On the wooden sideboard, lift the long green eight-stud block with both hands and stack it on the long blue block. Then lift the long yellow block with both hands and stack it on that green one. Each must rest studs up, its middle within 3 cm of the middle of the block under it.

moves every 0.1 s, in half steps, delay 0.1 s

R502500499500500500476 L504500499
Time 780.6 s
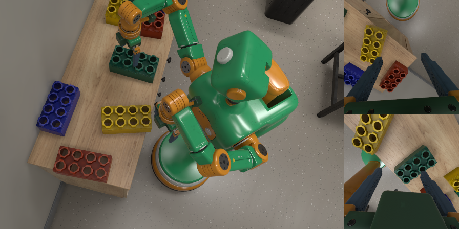C569 R504747392500600499448501586080e540706422 L534735321500600500551500414080e564700287

R493506496499500504500
R479518493496500507500e500500500
R456534487493500513500e500496498
R432550483489500518500e490506498
R415560478488500522500
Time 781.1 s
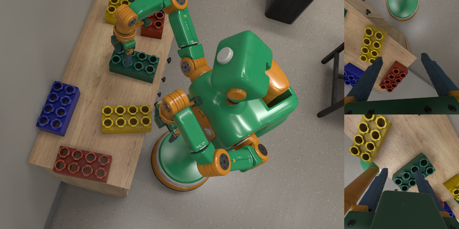C569 R496752390494600495448501586056e540706422 L534735321500600500551500414080e564700287

R403566476487500526500
R398568472487500526500
R398568472485502527500
R398570472484502529500
R400572471486500530500 L504500499
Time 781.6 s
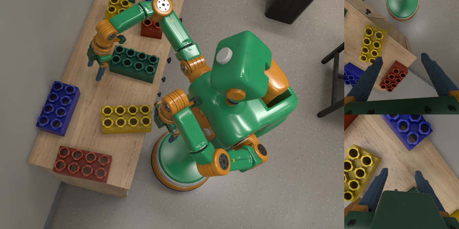C569 R469772383474595483449501586056e530715420 L534735321500600500551500414080e565700287

R410572473487500528500
R419568478485500527500
R436556482488500524500
R457540489491500518500
R479522495493502513500
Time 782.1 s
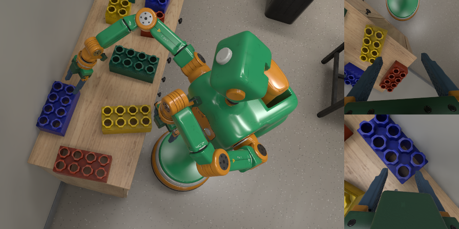C569 R447791377456586473449500586056e519720412 L534735321500600500551500414080e565700287

R494508499496502507500
hold
hold
hold
hold
R505498497
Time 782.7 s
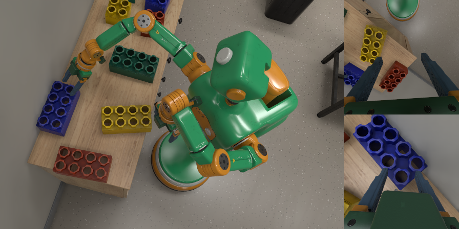C569 R445793377452583472450500586056e518722411 L534735321500600500551500414080e565700287

R507496496
R507496498
hold
hold
R504500499
R504502501
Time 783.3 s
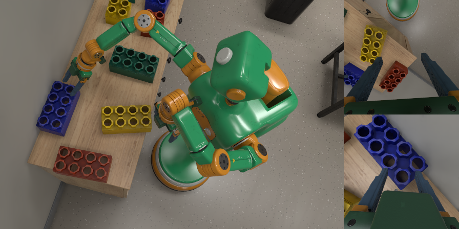C569 R445793377452583472450500586056e518722411 L534735321500600500551500414080e565700287

R502506500
R502508500
R502508500
R502508499
R502508499
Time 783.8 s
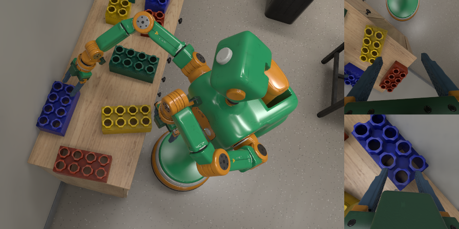C569 R445795377452583472450500586056e517723411 L534735321500600500551500414080e565700287

R502508500
R504508501
R504506499
R504508499
R504508499
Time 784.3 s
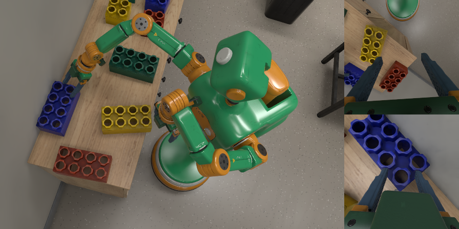C569 R445798377452583472450500586056e516724410 L534735321500600500551500414080e565700287

R504508499500498500500
R504508499
R504508499
R504506499
R504506499
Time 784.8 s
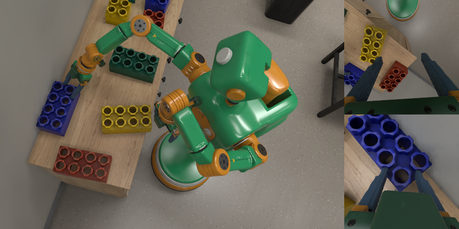C569 R445800377452583471449500586056e516725409 L534735321500600500551500414080e565700287

R504504499
hold
hold
R504498499500500500460
R504498499500500500460
R504498499500500500460
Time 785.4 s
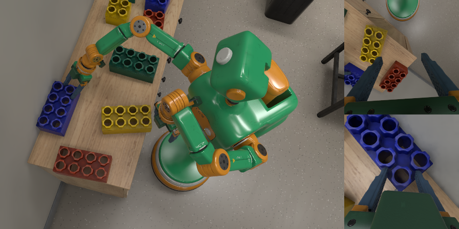C569 R445801377452583471449500586048e515726409 L534735321500600500551500414080e565700287

R504498499500500500490
R504498499500500500490
R504498499500500500490
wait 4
R514498495500498500500e500490498
R524498494500494500500e505490505
R535498490500486500500e515500520
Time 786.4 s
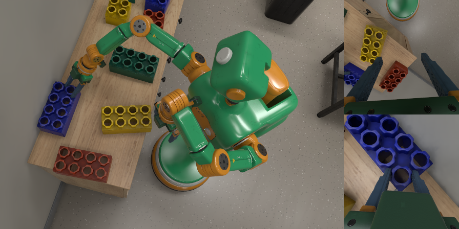C569 R446801377452583471448500585042e515725409 L534735321500600500551500414080e564700287

R544500488500480500500
R547500485500476500500
R548500483500472500500
R548500483500472500500
R545500485500476500500
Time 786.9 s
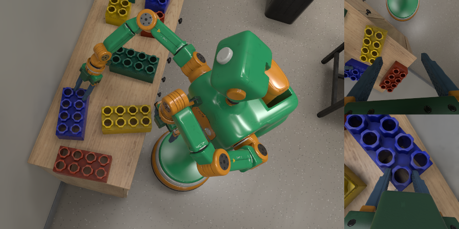C569 R457801373460583461430500572043e521727416 L534735321500600500551500414080e564700287

R536500486500484500500
R529500491500492500500
R518500494500496500500
hold
hold
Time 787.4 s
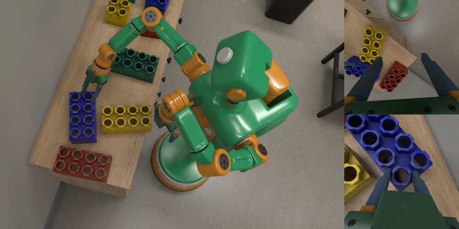C569 R464801370464583457423500564043e525730420 L534735321500600500551500414080e564700287

hold
R504500501500500500515
R504500501500500500513
hold
hold
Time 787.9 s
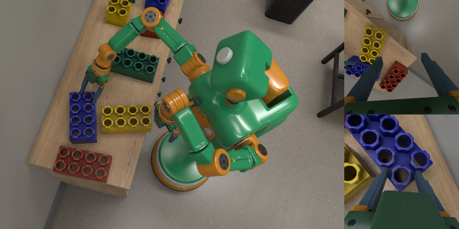C569 R464802371465583457423500564056e525730420 L534735321500600500551500414080e564700287

R504490499
R504478499
R504464499
R504452499
R506454500
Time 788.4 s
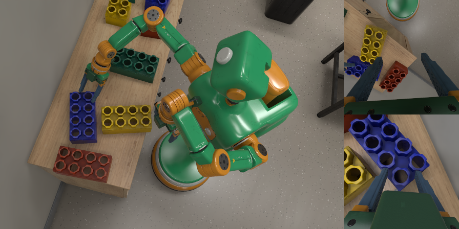C569 R463796370464583457423500564056e526731421 L534735321500600500551500414080e564700287

R506466501
R504480501
hold
hold
hold
R509498504502494500500 L500510508506492500476
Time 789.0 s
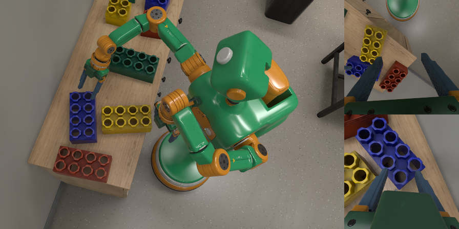C569 R464790371465583457423500564056e528734423 L534735321500600500551500414080e564700287

R518500511502488500500 L493520519513484499500
R526500521500480500500 L483532535521472499500e491516494
R536500530500472500500 L475544549530462497500
R544500538498466500500 L469552558534456496500
R547498541500462500500 L463556565538452497500
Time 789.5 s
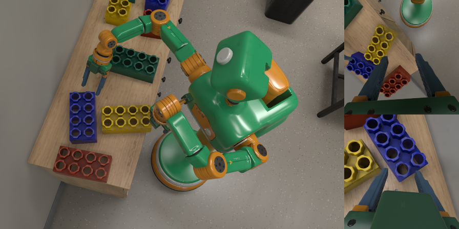C569 R468790375471583452414500551056e532741425 L530742329500599515568511427056e562704285

R549498543502462500500 L460558570540450498500
R552498546500462498500 L458558570540448498500
R552498546500460498500 L458556570540448498500
R550500546502460499500 L456556569540448498500
R552500548502462499500 L454558567542448498500
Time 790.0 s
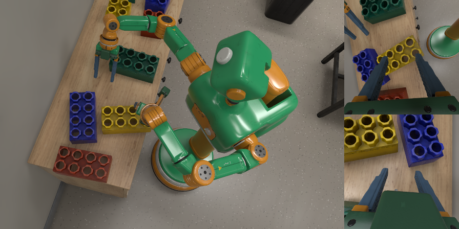C569 R481789388489582444402499518056e538748426 L518759347490588546593525473056e557717282

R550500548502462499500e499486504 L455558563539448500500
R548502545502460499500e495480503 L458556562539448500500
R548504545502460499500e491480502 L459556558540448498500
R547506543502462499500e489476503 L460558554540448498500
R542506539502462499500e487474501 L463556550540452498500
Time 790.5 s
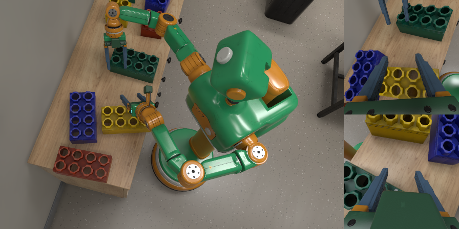C569 R494790401510583445402499481056e538746426 L505776365464568564593521530056e554730284

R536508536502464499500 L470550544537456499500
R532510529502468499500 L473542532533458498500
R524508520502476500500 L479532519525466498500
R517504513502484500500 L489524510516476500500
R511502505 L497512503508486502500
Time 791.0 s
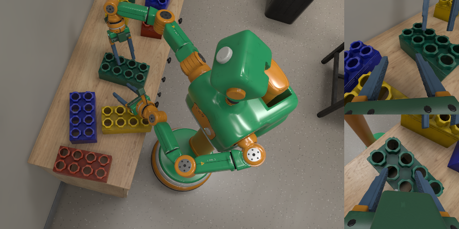C569 R502792410526583451412499453056e536742426 L496790376441549564574502567056e557754294

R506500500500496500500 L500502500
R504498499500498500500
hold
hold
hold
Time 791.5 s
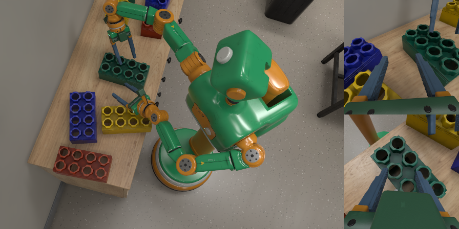C569 R503793411528583452414500449056e535741426 L495791376437547562570500571056e559758296

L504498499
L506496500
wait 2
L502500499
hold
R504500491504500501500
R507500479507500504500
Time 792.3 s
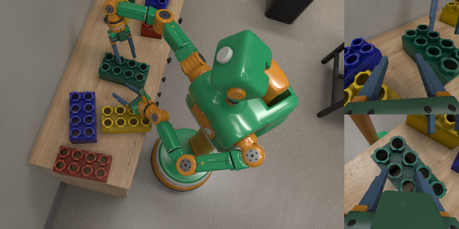C569 R503793411528583452414500449056e535741426 L495791376437547562570500571056e559758295

R509498465513500507500 L502500499
R510496451518502511500
R510500451518502511500 L500498498502502499500
R510502461514500510500
R506502475509500506500 L502500500
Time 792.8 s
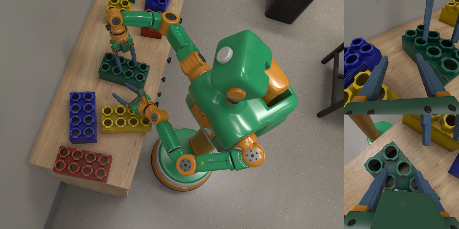C569 R504793401521591464414500450056e541746428 L495791376437547562570500571056e559758295

hold
hold
hold
hold
R503502497
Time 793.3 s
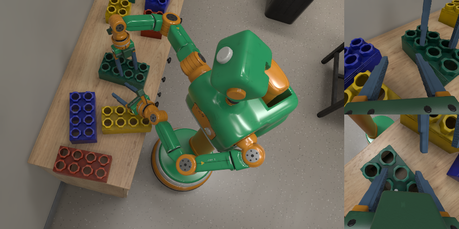C569 R504793398519593468414500450056e542747428 L495791377438547563571499571056e559758296

R503508497
R504510499
R504510499
R504510499
R502510499
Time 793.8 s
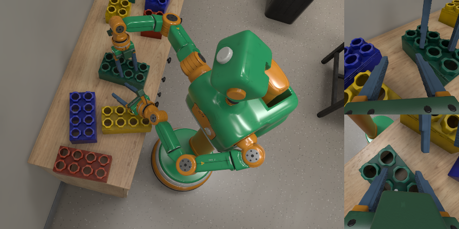C569 R505795398519593468414500450056e543748428 L495791377438547563571499571056e559758296

R502510499
R502508499
R504508499
R504510499500502500500
R502510499
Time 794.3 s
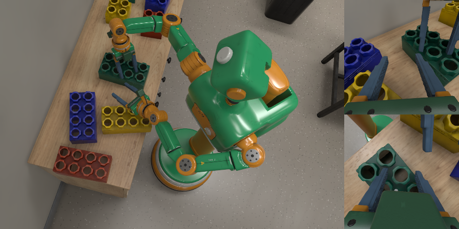C569 R505798398519593468414500450056e543748428 L495791377438547563571499571056e559758296

R502510499
R502510500
R502510500
R502508499
hold
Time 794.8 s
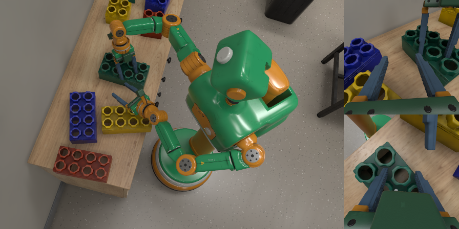C569 R505801398519593467413500450056e543749427 L495791377438547563571499571056e559758296

hold
R504498499500500502460
R504498499500500502460
R502498499500500500460
R502500499500500500490
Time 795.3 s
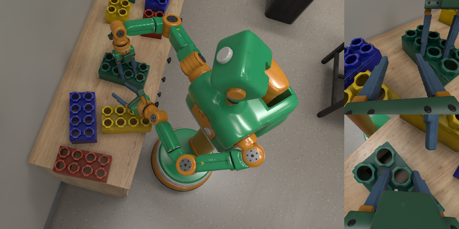C569 R505802398518593467413500450042e544749428 L495791377438547563571499571056e559758296

R502500499500500500490
R502500500500500500490
hold
hold
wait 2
R500500494500504500500
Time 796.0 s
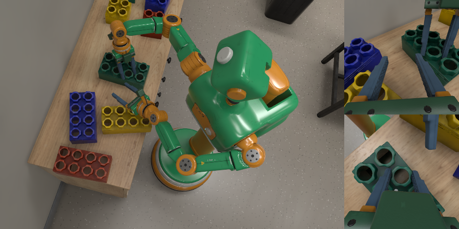C569 R505802398518593467413500450042e544749427 L495791377438547563571499571056e559758296

R494500490500512500500
R489500487500520500500
R485500484500528500500e500496502
R485500484500532500500
R484500483500536500500
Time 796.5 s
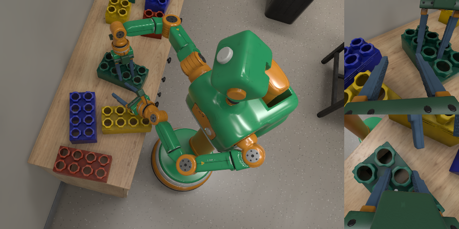C569 R502802395513593465407500463042e543749428 L495791376438547563571499571056e559758296

R483502485500536500500
R483502487500534500500
R482502489500536500500
R484502490500536500500
R484502492500536500500
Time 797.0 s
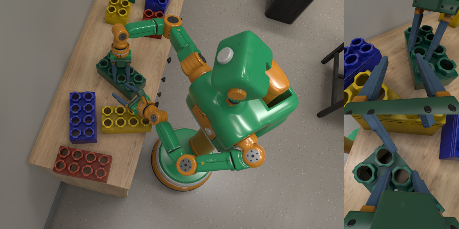C569 R497802391501593462400500496042e545751427 L495791376438547563571499571056e559758296

R484502492500536500500
R484502492500536500500
R483502494500536500500
R483502494502536500500
R483502494502536500500
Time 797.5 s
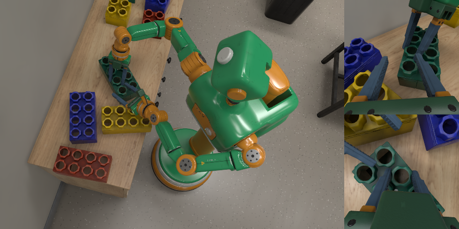C569 R491802389488592464405500531042e546752427 L495791377438547563571499571056e559758296

R483502494500536500500
R483502496500536500500
R483502494502534500500
R485502494502530500500
R489502495502522500500
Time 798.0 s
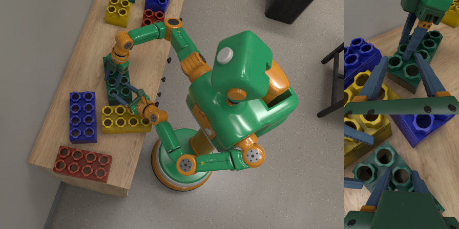C569 R486802388477593470420500561042e545753427 L495791377438547563571499571056e559758296

R493502496502514500500
R497502497502508500500
R500502500
hold
hold
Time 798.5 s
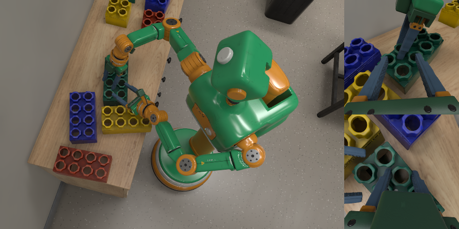C569 R484802387474593473429500570042e544753426 L495791377438547563571499571056e559758296

L502510500
L502520500498498501500
L502520500
L500518500
L500518500
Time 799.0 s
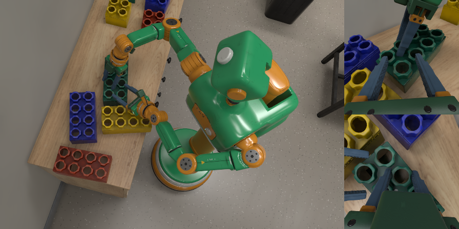C569 R484802387474593473429500570042e544753426 L495795377437547562570500571056e560760297

L502516500
L504514501
L502512499
L502508499
hold
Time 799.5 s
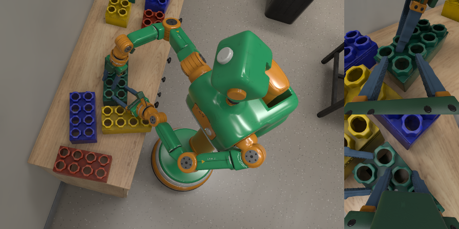C569 R484802387474593473429500570042e544753426 L495799377437547562570500571056e561762298

hold
L502500499500500500460
L502500499500500500460
L502498500500500500460
L502498500500500500490
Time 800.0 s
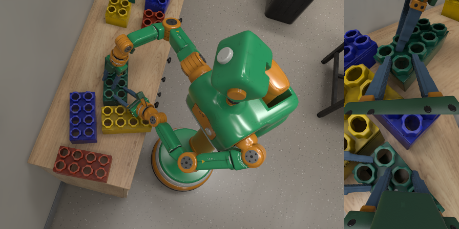C569 R484802387474593473429500570042e544753426 L495800377437547562570500571043e561762299

L502498500500500500490
L502500499500500500490
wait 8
R502488500e501490504 L502486499
R502470499 L502470499
R504448499 L502448499
R504430499 L503428497e479460486
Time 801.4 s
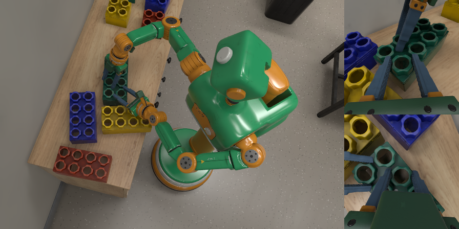C569 R483799387474593473429500570042e543751427 L494797377437548561570500571043e560761298

R505416497 L503416497e477450486
R500412494 L498412491e479446486
R484426473 L482426473502498500500
R467444450500498502500 L465446450
R453468432500496502500 L453470434501496502500
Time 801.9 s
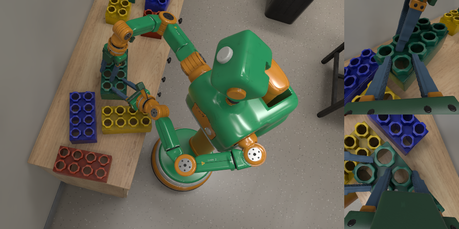C569 R482778385474593474429500570042e536742426 L493776375437548561570500571042e555748292

R447488425500492502500 L448490427500492502500
R447496423497492503500 L448500427
R447496425499492504500 L448500429498494500500
R447494423499492504500e449452425 L448498429500492500500
R448494421499492504500 L448500427498492501500
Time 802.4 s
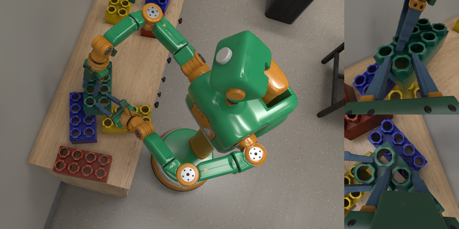C569 R467775365476593473426501567042e521719414 L478772355435547560567500574043e555741285

R453500426497494503500 L451504434498492500500
R460504438499496504500e470490424 L456510444
R475512459499496504500e482498448 L473518466
R493520480 L491524487
R504512493 L500518498
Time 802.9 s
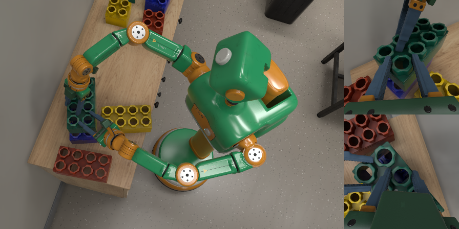C569 R454777348477593472424500565042e511715394 L466774339433547557565500576042e555743287

L505506503500498500500
hold
hold
R505498497 L503502503
R502500499 L499504504
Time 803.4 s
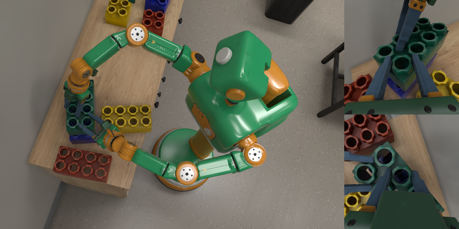C569 R454779348476593472423499564042e510716393 L466776338432547556564501577042e555744287

R502504500 L499506506
R504498499500500500500 L506498500500500500500
R506494500
hold
hold
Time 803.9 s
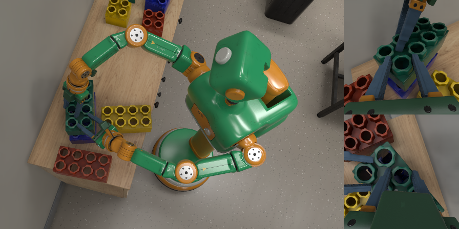C569 R453779348476593472423500564042e510716393 L465776338432547556564501577042e555744288

hold
hold
R504498499498500500514 L508498500500500500515
R504498499 L508498500500500500513
hold
hold
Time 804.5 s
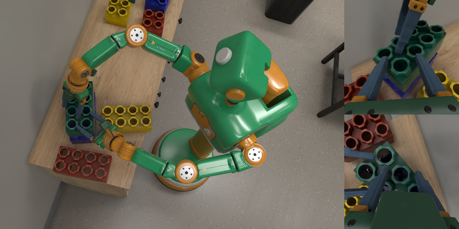C569 R453779348476593471423500564056e510716393 L465776338432548556564501577056e555744288

hold
hold
R504498501
R504488501 L506486500
R504474499 L506472500
R504460499 L506462500
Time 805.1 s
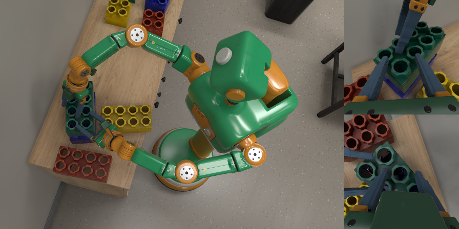C569 R453777348476593471423500564056e510716393 L465774338432548556564501577055e555744288

R504450499 L507452498
R506458500 L506456500
R506472500 L504470499
R504484499 L504482501
R502494499
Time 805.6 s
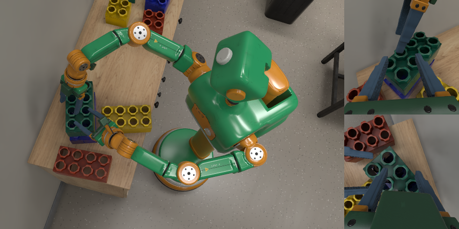C569 R453767348476593471423500564056e511712392 L465764338432548556564501577055e554738286

hold
hold
hold
hold
L508498500
R506500501 L510498501
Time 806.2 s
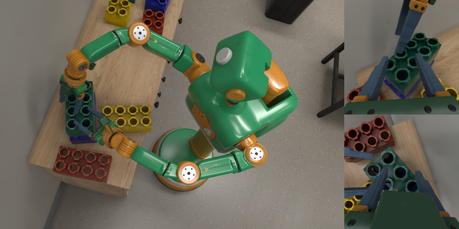C569 R453767348476593471423500564056e511712392 L465764338432547556564501577055e554737286

hold
hold
R514492501502490500500 L513496497
R524484504504478501500 L524494496
R540480506508464502500 L537494493
